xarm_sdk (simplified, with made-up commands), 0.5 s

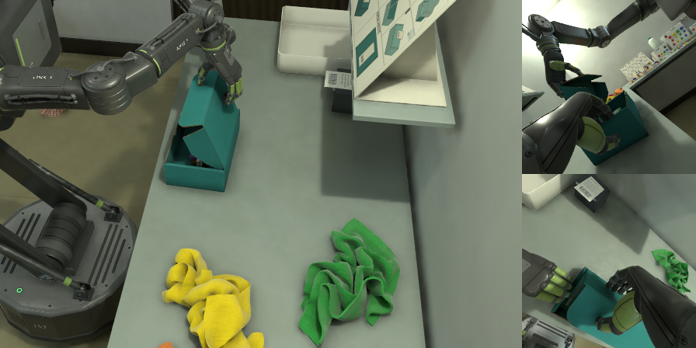R 532 49 1002, -41 -1 -91, 91 0 -41, 58, tips 15 10 124, 21 82 125, 4 83 125, -12 83 122, -28 85 110. L 481 141 871, 0 -68 -74, 1 74 -68, 33, tips 15 -24 125, 22 -71 125, 4 -73 126, -12 -68 121, -27 -72 109. Base. Camera 774 -1163 2028, -6 67 -74, 99 14 4
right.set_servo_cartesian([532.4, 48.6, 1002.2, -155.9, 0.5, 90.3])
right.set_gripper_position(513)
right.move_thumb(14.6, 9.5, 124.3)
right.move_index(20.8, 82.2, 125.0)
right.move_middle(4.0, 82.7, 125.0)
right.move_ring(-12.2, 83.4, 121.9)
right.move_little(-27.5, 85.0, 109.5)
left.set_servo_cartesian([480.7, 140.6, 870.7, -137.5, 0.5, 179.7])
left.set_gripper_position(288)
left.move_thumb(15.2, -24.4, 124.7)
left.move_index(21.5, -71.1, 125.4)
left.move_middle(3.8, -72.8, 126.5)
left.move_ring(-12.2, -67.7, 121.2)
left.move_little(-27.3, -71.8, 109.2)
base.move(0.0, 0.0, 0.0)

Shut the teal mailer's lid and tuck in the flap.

right.set_servo_cartesian([496.4, 48.5, 965.1, -175.2, 0.5, 90.2])
right.set_gripper_position(490)
right.move_thumb(14.7, 11.7, 124.3)
right.move_index(20.8, 82.4, 125.0)
right.move_middle(4.0, 82.8, 124.9)
right.move_ring(-12.2, 83.6, 121.9)
right.move_little(-27.2, 84.7, 109.6)
left.set_servo_cartesian([478.2, 142.0, 854.5, -139.7, -0.4, 179.9])
left.set_gripper_position(149)
left.move_thumb(15.4, -24.4, 124.7)
left.move_index(20.5, -58.6, 123.4)
left.move_middle(3.9, -54.0, 120.4)
left.move_ring(-13.1, -71.0, 122.2)
left.move_little(-27.4, -71.9, 109.3)
base.move(-0.1, 0.1, 0.0)
